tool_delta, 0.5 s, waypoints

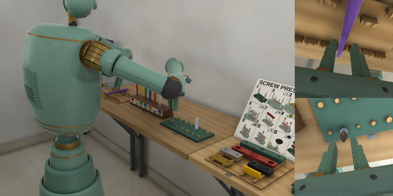R 133 541 1410, 0 100 0, 62 0 -78, 25. L -193 578 1889, -29 93 -24, 62 0 -79, 25. Base. Camera 647, 0 33 94, 100 -1 0

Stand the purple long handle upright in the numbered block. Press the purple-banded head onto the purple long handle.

R500500527500500500500 L505499516500500500500 B500500500
